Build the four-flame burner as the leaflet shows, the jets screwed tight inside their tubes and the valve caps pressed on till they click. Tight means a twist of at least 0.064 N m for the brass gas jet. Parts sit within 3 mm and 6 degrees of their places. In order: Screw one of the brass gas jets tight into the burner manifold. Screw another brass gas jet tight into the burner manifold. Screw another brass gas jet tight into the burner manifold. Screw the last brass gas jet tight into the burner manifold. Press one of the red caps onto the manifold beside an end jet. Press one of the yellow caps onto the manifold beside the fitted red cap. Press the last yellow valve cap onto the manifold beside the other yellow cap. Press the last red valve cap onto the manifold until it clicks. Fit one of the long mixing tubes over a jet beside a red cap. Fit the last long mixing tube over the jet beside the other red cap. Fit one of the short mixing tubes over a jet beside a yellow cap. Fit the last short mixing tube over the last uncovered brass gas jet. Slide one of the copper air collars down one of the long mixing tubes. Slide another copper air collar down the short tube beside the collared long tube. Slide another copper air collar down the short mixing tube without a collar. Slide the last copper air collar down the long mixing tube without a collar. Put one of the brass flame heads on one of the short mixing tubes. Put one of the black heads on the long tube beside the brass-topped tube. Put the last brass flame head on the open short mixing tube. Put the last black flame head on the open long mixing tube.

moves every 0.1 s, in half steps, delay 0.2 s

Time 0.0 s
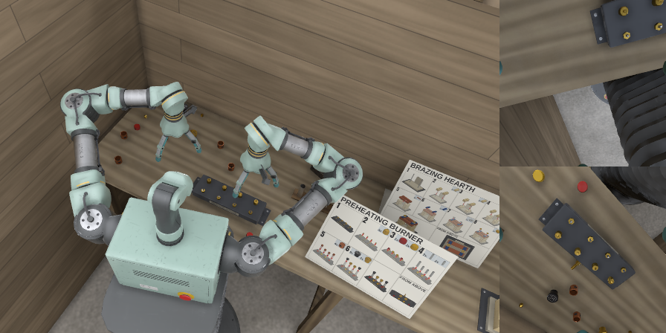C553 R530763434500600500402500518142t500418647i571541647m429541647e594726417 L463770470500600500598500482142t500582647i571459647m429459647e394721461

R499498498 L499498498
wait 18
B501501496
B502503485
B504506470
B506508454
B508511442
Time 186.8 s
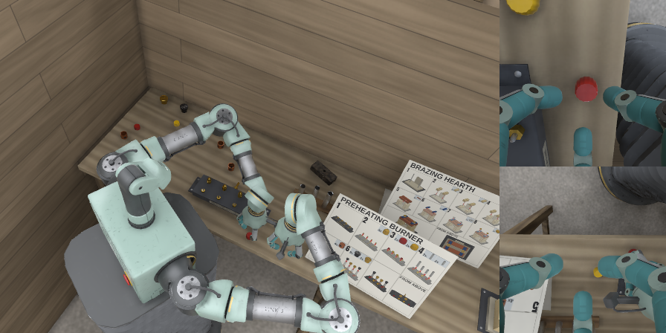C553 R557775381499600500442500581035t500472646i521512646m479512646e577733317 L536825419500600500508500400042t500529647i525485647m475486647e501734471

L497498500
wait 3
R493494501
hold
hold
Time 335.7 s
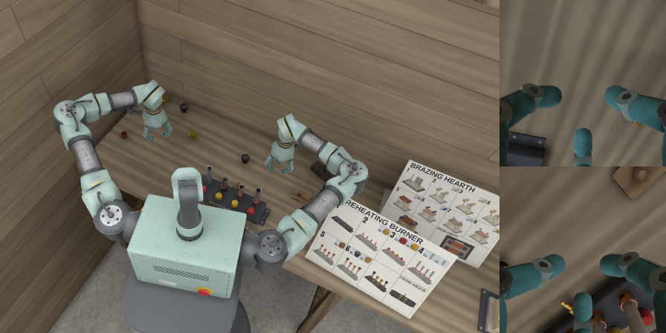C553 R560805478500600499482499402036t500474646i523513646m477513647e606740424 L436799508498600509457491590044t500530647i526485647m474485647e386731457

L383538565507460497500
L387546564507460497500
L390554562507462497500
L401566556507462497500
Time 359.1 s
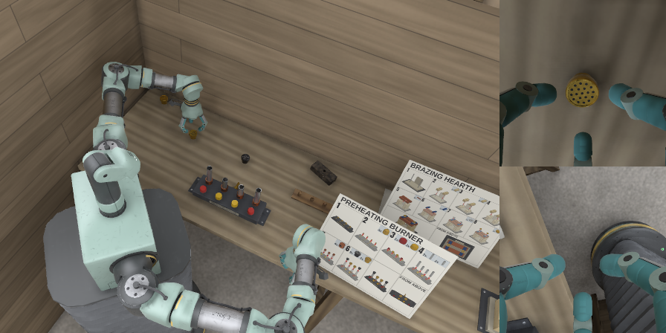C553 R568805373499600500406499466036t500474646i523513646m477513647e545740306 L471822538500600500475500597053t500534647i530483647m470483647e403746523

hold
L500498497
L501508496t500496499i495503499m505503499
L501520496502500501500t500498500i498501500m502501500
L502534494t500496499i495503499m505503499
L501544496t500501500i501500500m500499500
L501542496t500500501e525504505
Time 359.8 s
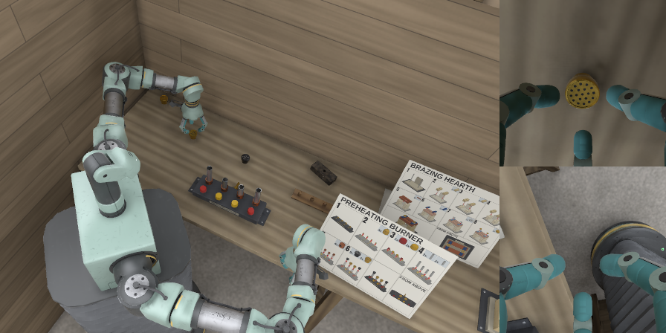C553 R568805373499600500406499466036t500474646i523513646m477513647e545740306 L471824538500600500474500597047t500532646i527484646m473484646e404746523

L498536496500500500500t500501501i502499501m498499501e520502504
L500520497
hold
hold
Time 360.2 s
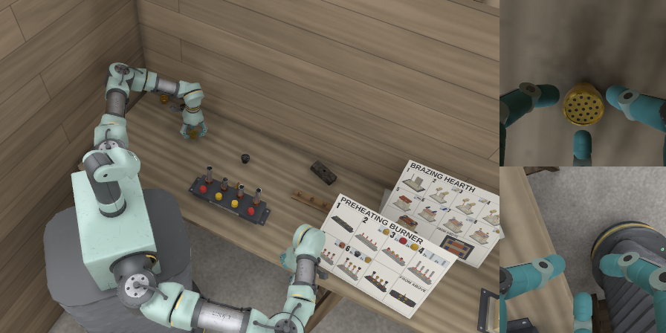C553 R568805373499600500406499466036t500474646i523513646m477513647e545740306 L471831538500600500475500597048t500532647i528484646m473484647e407747524

Lt500495500i496502500m504502500
Li495503500m505503500
Lt500495500i495503500m505503500
Lt500495500i495503500m505503500
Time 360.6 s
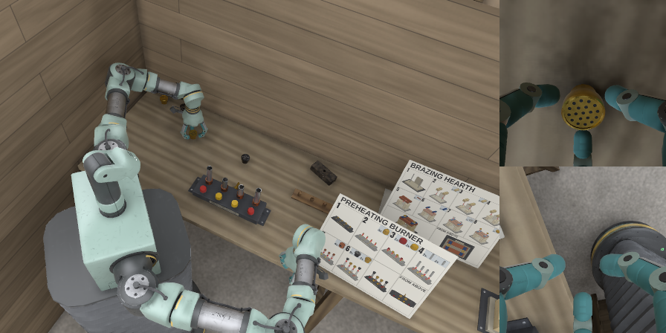C553 R568805373499600500406499466036t500474646i523513646m477513647e545740306 L472832538500600500475500597044t500529647i526485647m474485647e407747524

Lt500495500i495503500m505503500
Lt500499500i499500500m505503500
Lt500497498i495502498m504502498
Lt500492497i490506496m509505496
Lt500490497i488507495m510506495
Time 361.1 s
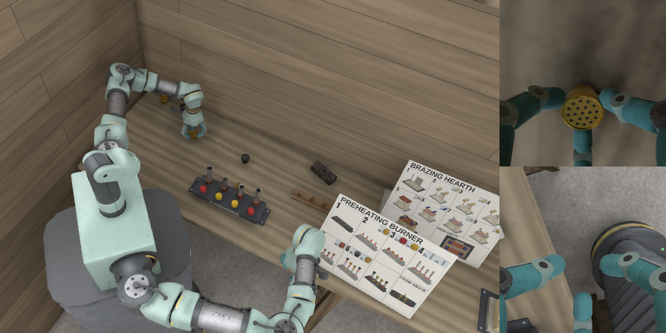C553 R568805373499600500406499466036t500474646i523513646m477513647e545740306 L472832538500600500475500597035t500526647i523487648m479488648e407747524

L497496497t500491497i489506495
hold
Lt500492497
hold
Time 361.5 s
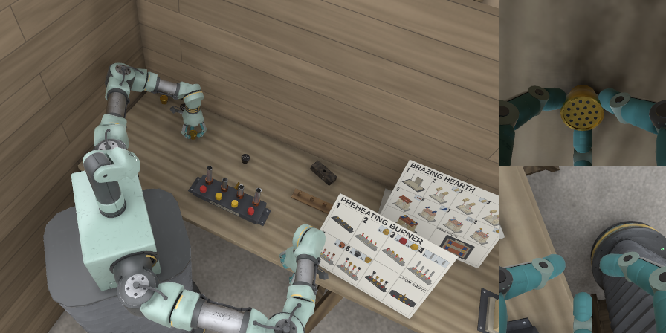C553 R568805373499600500406499466036t500474646i523513646m477513647e545740306 L471832538500600500475500597033t500524647i521487647m479488647e407747524

hold
L500478497
L502458494500502500500
L515432476500508500500
L527418455500516500500
L545418428500522500500
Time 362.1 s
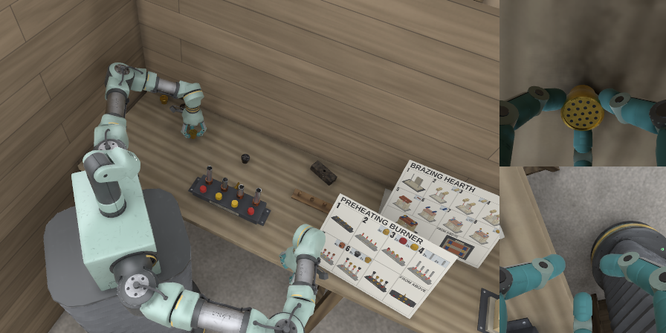C553 R568805373499600500406499466036t500474646i523513646m477513647e545740306 L472830538500600500475500597033t500524647i521487647m479488647e406746524

L558424410502524501500i490507496m511506495
L565436398502526501500t500490496i489508495m512506494
L569442393500526500500t500489496i487509494m514507494e576474504
L569448391499526502500t500489495i486509493m514508493e582470502
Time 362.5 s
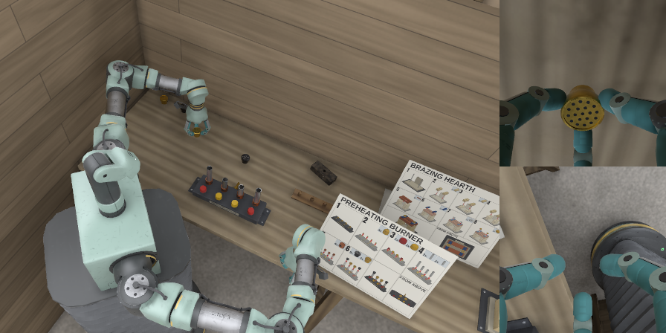C553 R568805373500600500406499466036t500474646i523513646m477513647e545740306 L478817528500600500485500599033t500524647i521488647m479488647e409744524

L570452389497526500500e591468498
L570456389500526500500
L571458388500526500500m513508494
L571462388500526500500t500490497i488507495m511507495
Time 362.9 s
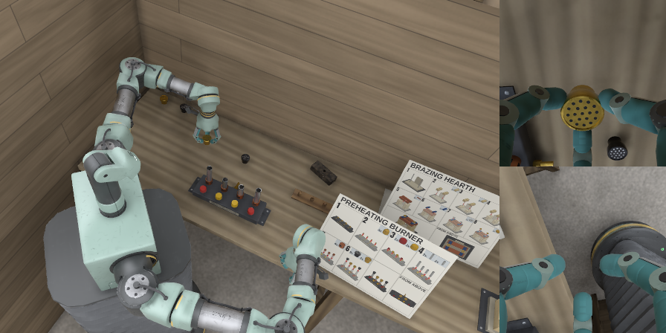C553 R568805373499600500406499466036t500474646i523513646m477513647e545740306 L488809513500600501498499600032t500524646i522488647m480488646e421739524

L573464386500526500500t500492497i490506496m509505496
L573468386498526499500t500491497i488506495m510506496
L573470386498526499500t500489496i487507494m512507495
L573474386498526499500i486508494m513508494e617476452
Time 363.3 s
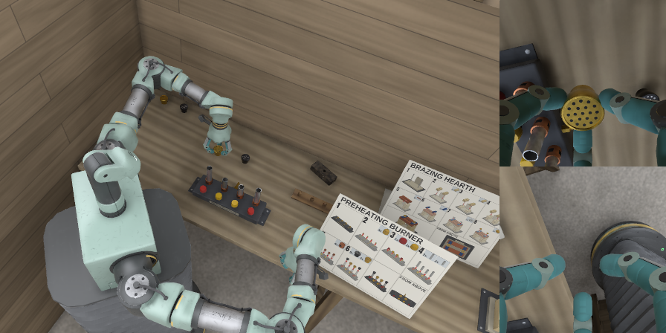C553 R568805373499600500406499466036t500474646i523513646m477513647e545740306 L502802492499600501515499599032t500525647i522488647m480488646e439735522

L571478388500526500500t500489495
L570484389500526500500
L565490398500524500500
L551502418498520499500t500491497i488508495m512507495
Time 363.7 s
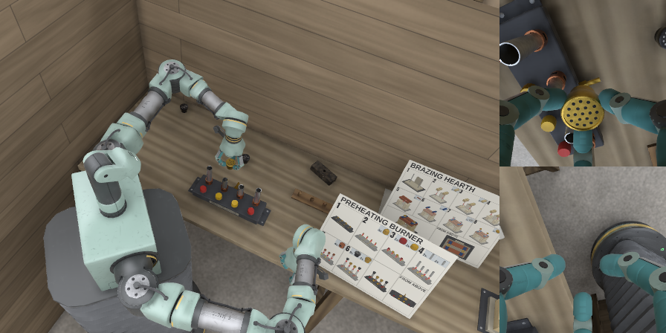C553 R568805372499600500406499466036t500474646i523513646m477513647e545740306 L515798474500600501530499595032t500524646i521488647m479488646e458731514

L535510443498514499500t500492498i490506496m509505496
L517510470
L506504487t500491497m510506496
Lt500490496i488507495m512507495
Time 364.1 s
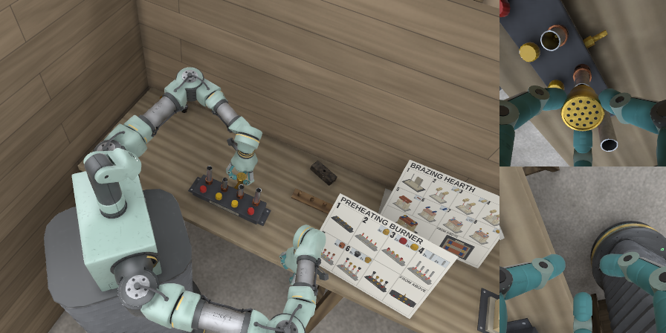C553 R569805372499600500406499466036t500474646i523513646m477513647e545740306 L525798459499600501542500591033t500525647i522488647m479488646e473730505

Lt500489496i487508494m513507494
Lt500488495i486509493m514508493
hold
hold
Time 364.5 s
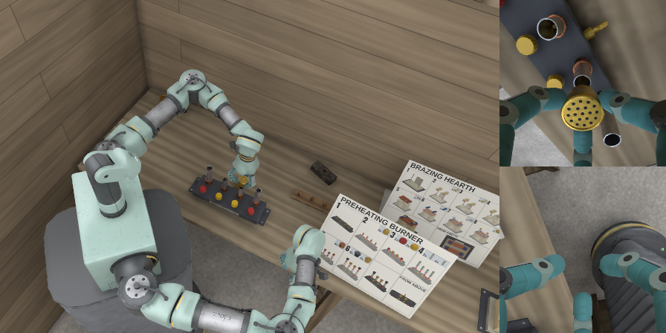C553 R568805372499600500406499466036t500474646i523513646m477513647e545740306 L526799457500600500543500590032t500524647i522488647m479488646e474731504

L497498500m513508494
L496498502
hold
L496498502
hold
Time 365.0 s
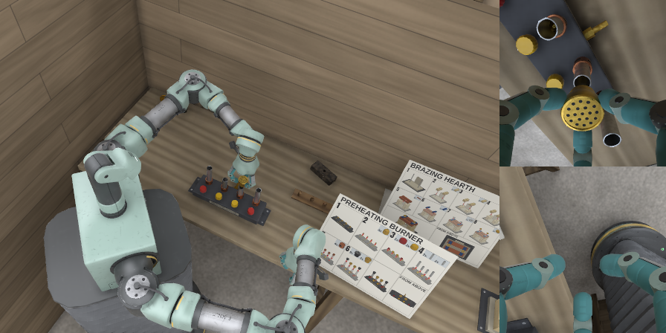C553 R568805372499600500406499466036t500474646i523513646m477513647e545740306 L526799457500600500543500590032t500524647i522488647m480488646e474731504

hold
L496508502
L493518505
L493528505
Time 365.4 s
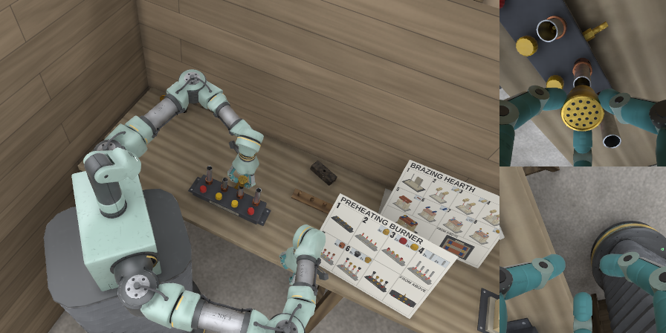C553 R568805372499600500406499466036t500474646i523513646m477513647e545740306 L525799457500600500543500590032t500524647i522488647m480488646e474731505

L495528503
L497520500
hold
Lt500492497i490506496m509506496
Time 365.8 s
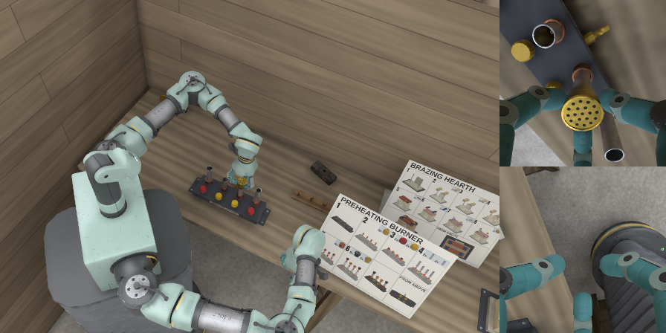C553 R568805372499600500406499466036t500474646i523513646m477513647e545740306 L525804458500600500543500590032t500524647i522488647m480488646e474734505

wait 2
L498498499
L498500499
L498504499
L497508500
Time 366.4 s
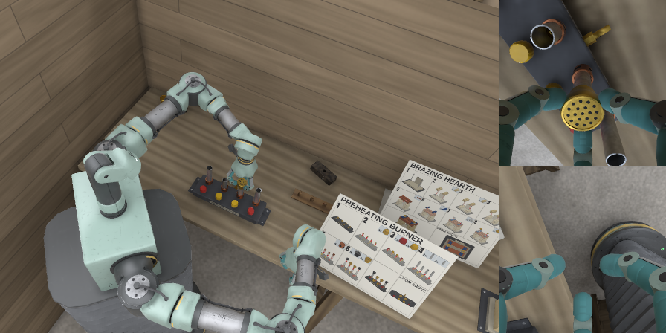C553 R568805372499600500406499466036t500474646i523513646m477513647e545740306 L525805458500600500543500590032t500524647i522488647m479488646e474734505

L497510500
L497512500
L498512499
L498512499
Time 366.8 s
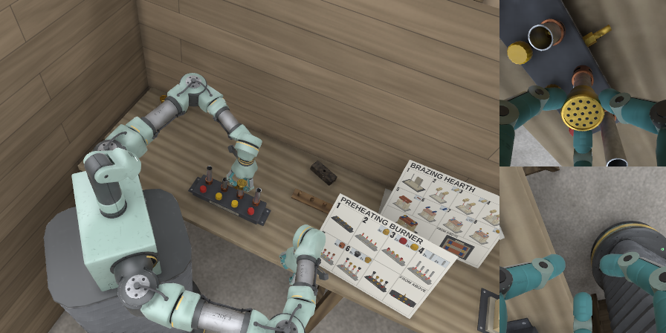C553 R568805372499600500406499466036t500474646i523513646m477513647e545740306 L525807458500600500543500590032t500524647i522488647m479488646e474735505

L498508499
hold
L496500499
hold
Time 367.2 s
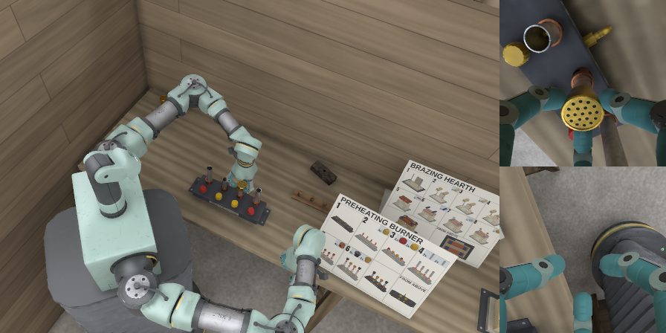C553 R568805372499600500406499466036t500474646i523513646m477513647e545740306 L525809458500600500543500590032t500524647i522488647m479488646e474737505

hold
Lt500491497i488507495m510506496
Lt500493497i491506496m508505496
Lt500497499i497502499m503502499
L497498500t500501500i501500500m499500500
Lt500502500i502499500m498499500
Lt500503500i503498500m497498500
Lt500504500i504498500m497498500
Lt500504500i503498500m496498500
Lm497498500
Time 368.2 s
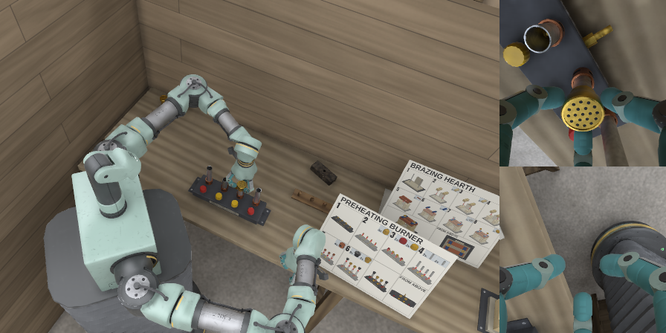C553 R568805372499600500406499466036t500474646i523513646m477513647e545740306 L525809458500600500543500590037t500527647i523487647m477487647e474737505

hold
hold
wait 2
L498478499
L499460502t500504500i503498500m497498500
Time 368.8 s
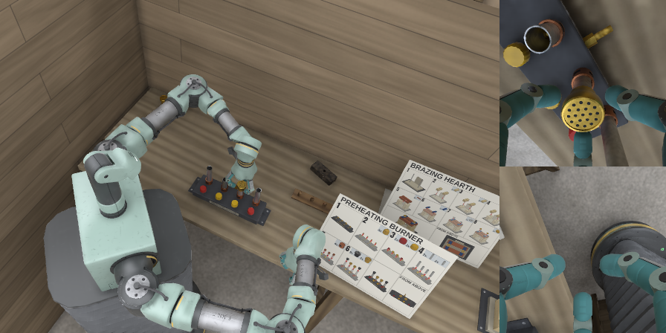C553 R568805372499600500406499466036t500474646i523513646m477513647e545740306 L525809458500600500543500590046t500531647i527485647m473485647e474737505

L500452521
L503462547t500499500i499500500m501500500
L507482582i498501500
L511504611t500501500i501499500m499500500
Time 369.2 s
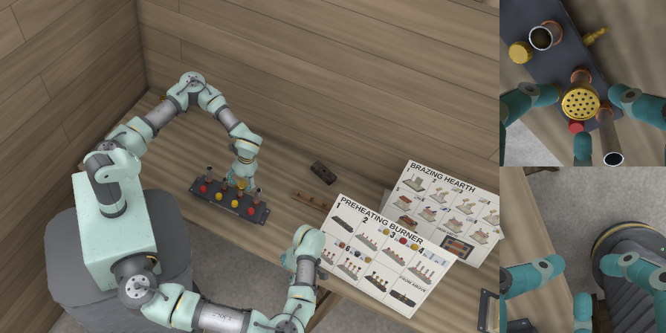C553 R568805372499600500406499466036t500474646i523513646m477513647e545740306 L525803459500600500543500590051t500534647i529484647m471483647e474734505

L514522629m498499500
L513532637
L511542635501500498500
L513548631
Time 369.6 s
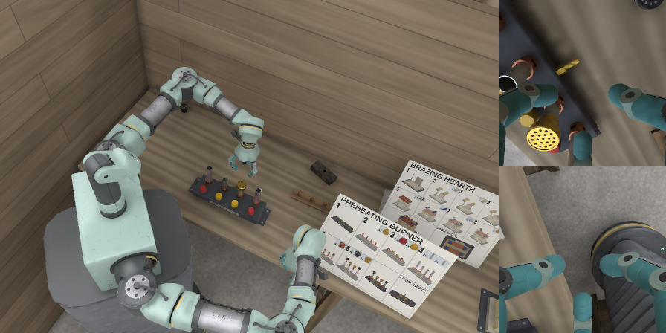C553 R568805372499600500406499466036t500474646i523513646m477513647e545740306 L527804477500600500543500590051t500534647i529483647m471483647e467734510

L512556622
L511562608
L507560582
L504552551
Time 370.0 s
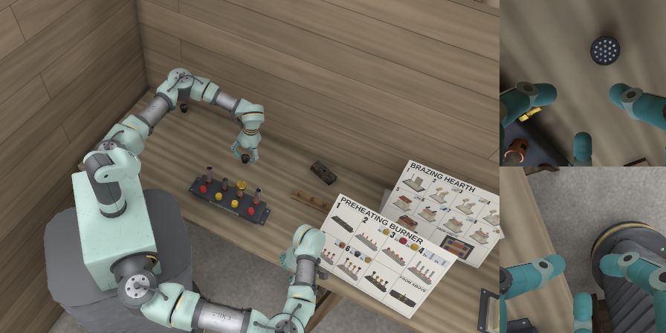C553 R568805372499600500406499466036t500474646i523513646m477513647e545740306 L530813499500600500543500590053t500535647i530483647m470483647e462739513

L501530524
L499514507
hold
hold
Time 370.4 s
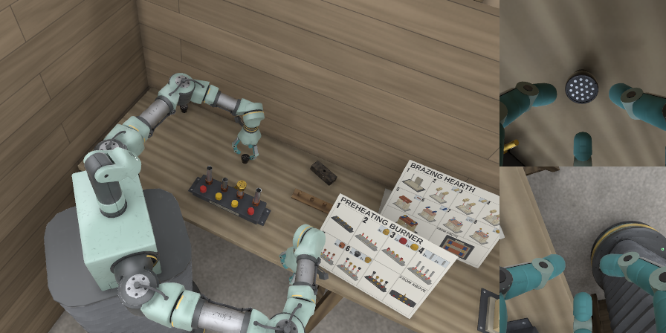C553 R568805373499600500406499466036t500474646i523513646m477513647e545740306 L531822508500600500543500590053t500535647i530483647m470483647e462744514

hold
hold
hold
L498496496
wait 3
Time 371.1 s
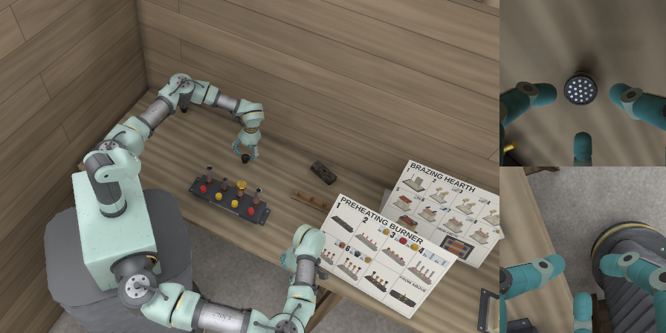C553 R568805372499600500406499466036t500474646i523513646m477513647e545740306 L531822508500600500543500590053t500535647i530483647m470483647e462745514

L497508497t500499500i499501500m501500500
L495520496t500496499i494503499m505503499
L495538496t500497500i498501500m502501500
L494546498498500499500t500496499i495503498m505503499
L496544499t500500501i501500500m499500500
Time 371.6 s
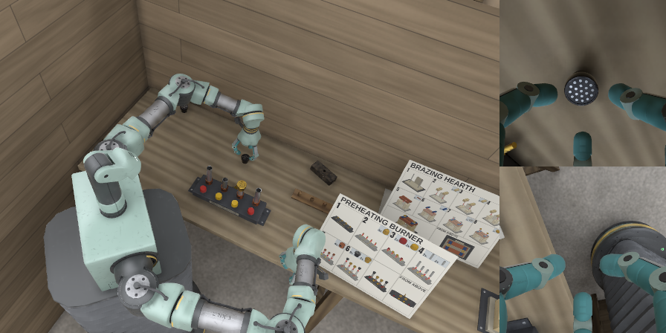C553 R568805372499600500406499466036t500474646i523513646m477513647e545740306 L531823508500600500543499590050t500533647i528484647m472483647e462745514

L496536499t500501500
L498520499500500500500
hold
Li501499500
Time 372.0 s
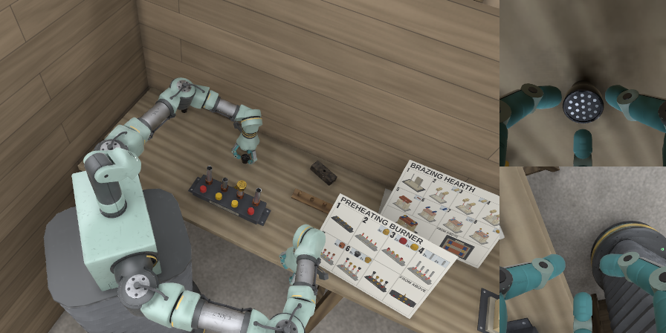C553 R568805372499600500406499466036t500474646i523513646m477513647e545740306 L530830508501600500543500590044t500531647i526485646m474485646e462750513

L497498497t500496500i497502500m503501500
Li496502500m504502500
Lt500496500
Lt500496500i496502500m504502500
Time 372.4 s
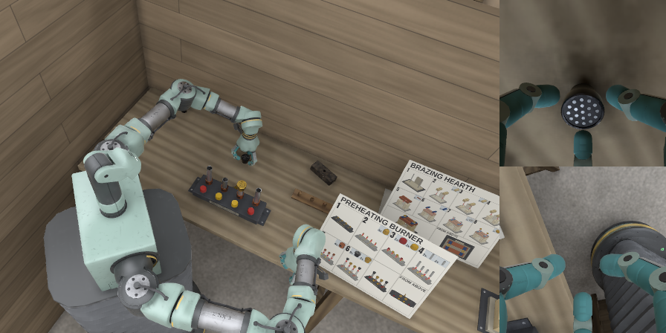C553 R568805372499600500406499466036t500474646i523513646m477513647e545740306 L531832508500600500543500590046t500531646i527485646m473485646e463750513

Lt500496500i496502500m503502500
Lt500496500i496502500m504502500
Lt500501500i501500500
Li501500500m501501501
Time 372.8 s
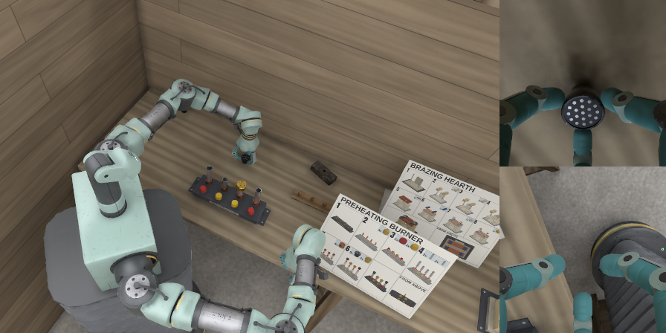C553 R568805372499600500406499466036t500474646i523513646m477513647e545740306 L531832508500600500543500590036t500526647i522487647m478487646e463751513

Lt500495498i494504497m504502498
Lt500490497i489507496m509505496
Lt500492497i490506496m508504496
Lt500492497i490506496m508505496
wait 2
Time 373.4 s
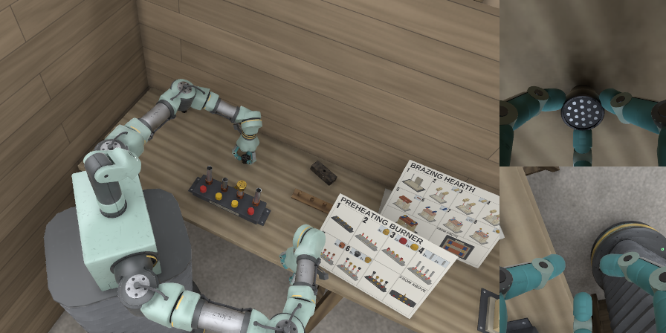C553 R568805372499600500406499466036t500474646i523513646m477513647e545740306 L530832508500600500543500590033t500525646i521487646m480488646e463751513

L498476499
L498454496
L501420480
L504400461e510440495
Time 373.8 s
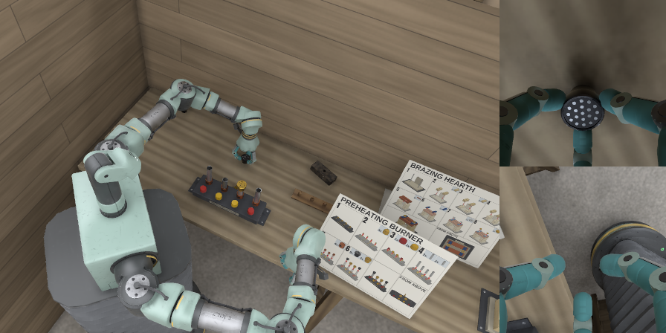C553 R568805372499600500406499466036t500474646i523513646m477513647e545740306 L531831508500600500543500590033t500525646i521487646m480488646e463750513

L510390435t500491497i488507495m510505496
L513392414t500490496i487508494m511506495
L517402396t500489496i486509494m512507495
L517410386
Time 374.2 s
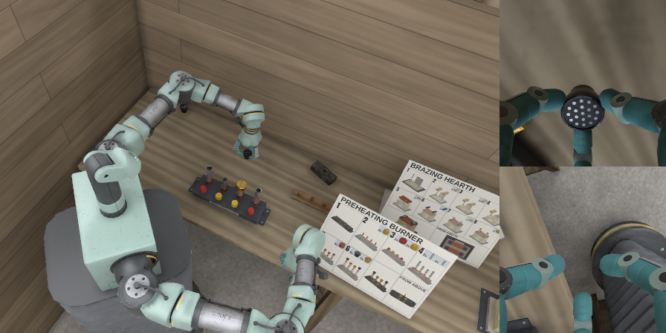C553 R568805373499600500406499466036t500474646i523513646m477513647e545740306 L532815502501600500543500590032t500525646i521487646m480488646e463741513

L518420382
L519426378
L521434373
L520442371
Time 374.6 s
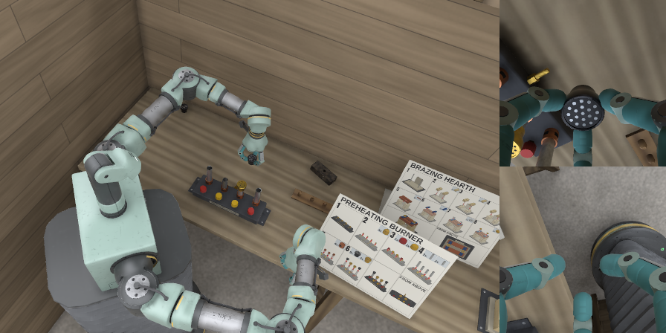C553 R568805372499600500406499466036t500474646i523513646m477513647e545740306 L535802486501600500543500590032t500525646i521487646m480488646e468733509

L520452371
L518464376
L514484402
L508502431
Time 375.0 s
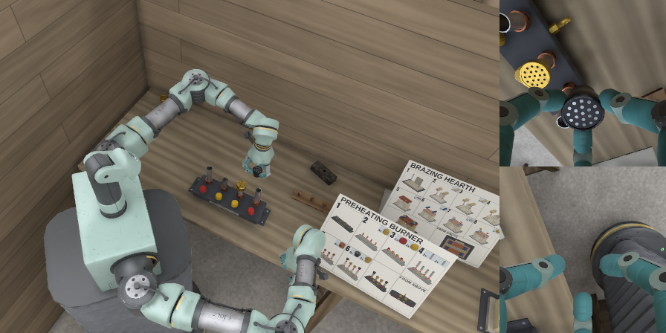C553 R568805372499600500406499466036t500474646i523513646m477513647e545740306 L539792462500600500543500590032t500525646i521487646m480488646e478727501

L503508463
L500504484
hold
hold
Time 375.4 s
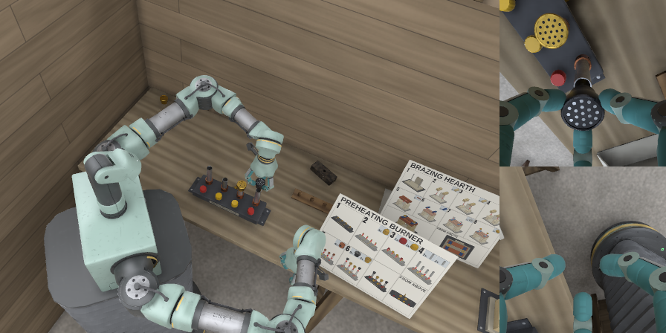C553 R569805372499600500406499466036t500474646i523513646m477513647e545740306 L541792450500600500543500590032t500525646i521487646m480488646e485726494

hold
L497498500
L496498502
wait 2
L496498502
hold
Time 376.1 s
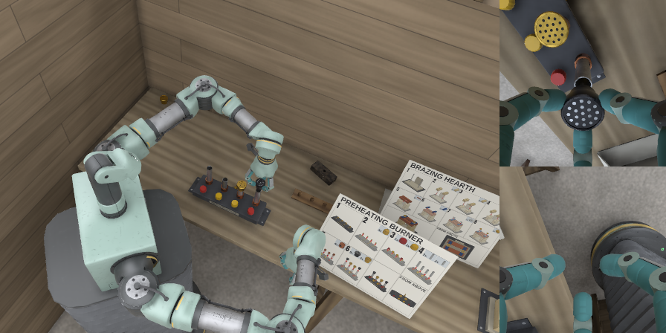C553 R568805372499600500406499466036t500474646i523513646m477513647e545740306 L541792450500600500543500590032t500525646i521487646m480488646e485727494

hold
L497508500
L497520500502500501500
L497528500
L497530500
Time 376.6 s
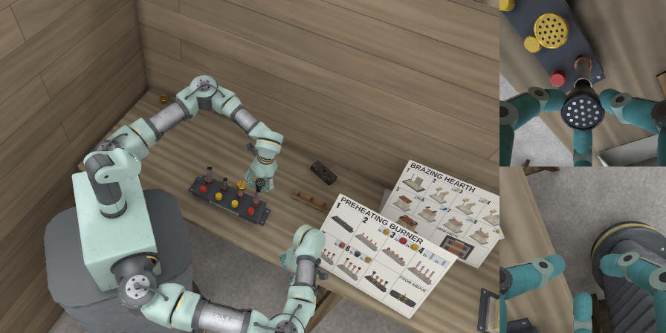C553 R568805372499600500406499466036t500474646i523513646m477513647e545740306 L541793450500600500543500590032t500525646i521487646m480488646e485727494

hold
L497508500t500492497i490507495m508503497
hold
hold
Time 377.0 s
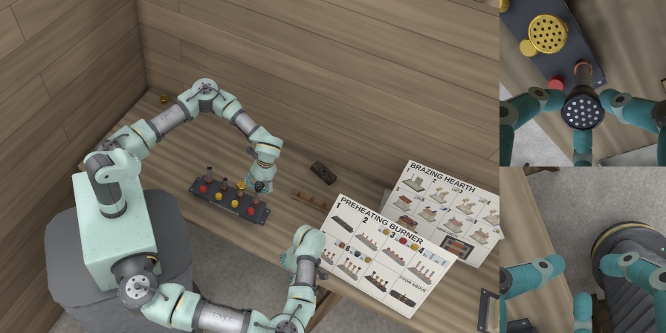C553 R569805372499600500406499466036t500474646i523513646m477513647e545740306 L541797450500600501543500590032t500525646i521487646m480488646e486730494

L497498500
L498500499
L498504499
L498506499
L497508500
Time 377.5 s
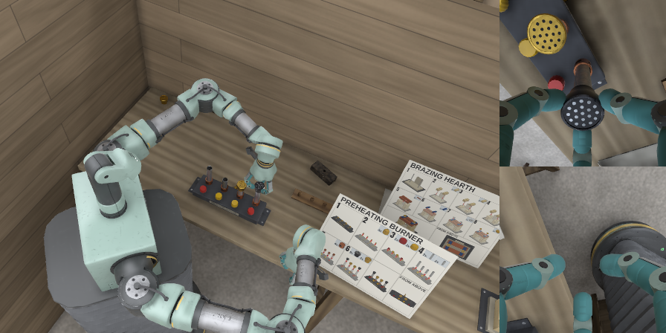C553 R568805372499600500406499466036t500474646i523513646m477513647e545740306 L541798450500600501543500590032t500525646i521487646m480488646e486730494

L497510500
L497512500
L497512500
L497510500
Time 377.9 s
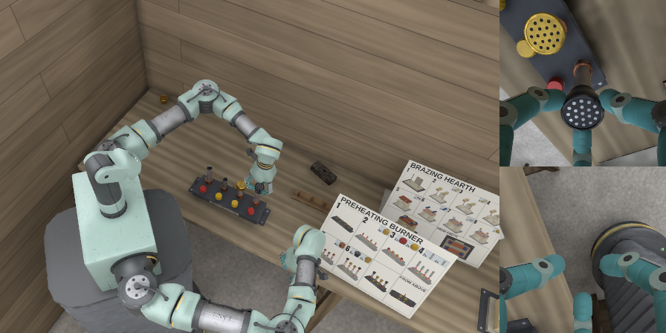C553 R568805372499600500406499466036t500474646i523513646m477513647e545740306 L541800450500600500543500590032t500525646i521487646m480488646e486731494

hold
hold
hold
Lt500496499i494504498m504502499
Lt500499500i500500501m501500500
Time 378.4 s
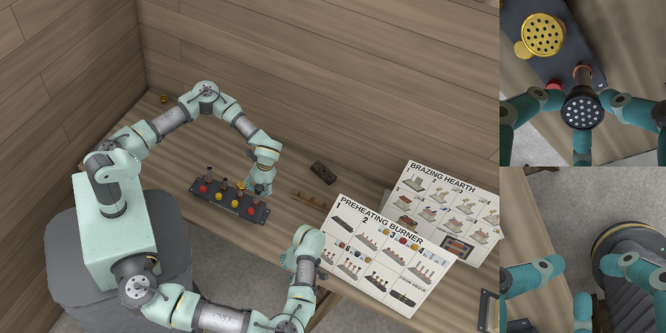C553 R568805372499600500406499466036t500474646i523513646m477513647e545740306 L541801450500600501543500590032t500525646i521487646m480488646e486732494

Lt500502500i501499500m499499500
Lt500503500i502499500m498499500
Lt500504500i503498500m497498500
Li503498500m497498500
Lm496498500
Lt500501500i502500500
Lt500501500
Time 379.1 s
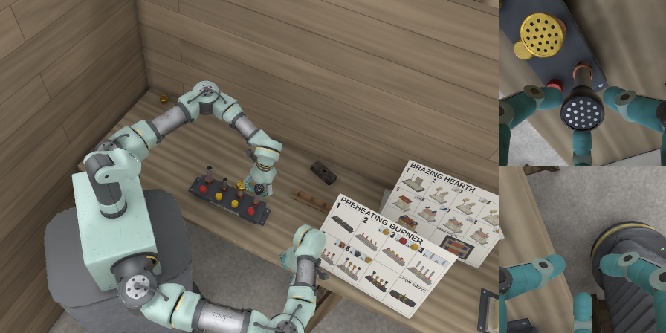C553 R569805372499600500406499466036t500474646i523513646m477513647e545740306 L541802450500600501543500590041t500529647i525485647m477486646e486732494

hold
Lm499500500
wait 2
E509500
E533500
E565500
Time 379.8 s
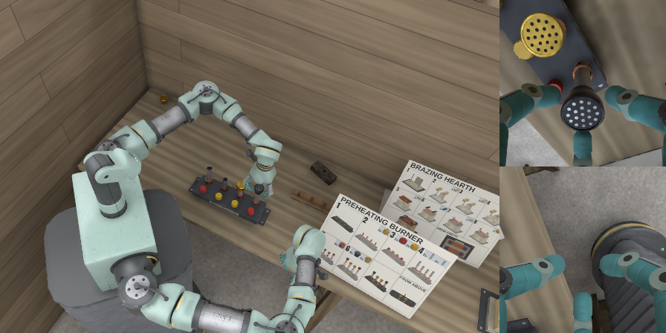C553 R568805372499600500406499466036t500474646i523513646m477513647e545740306 L541802450500600501543500590045t500531647i526485647m473485646e486732494

E591500
E598500
E582500
hold
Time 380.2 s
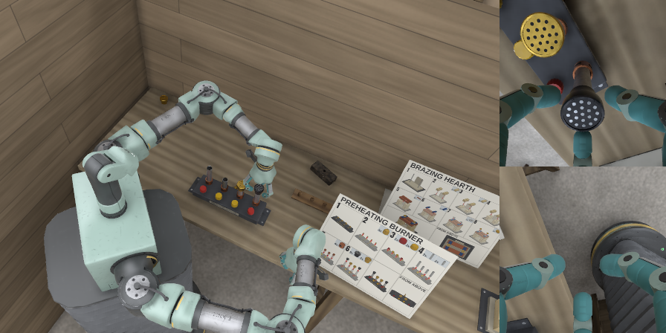C553 R568805372499600500406499466036t500474646i523513646m477513647e545740306 L541802450500600501543500590045t500531647i526485647m473485646e486732494

hold
hold
hold
hold
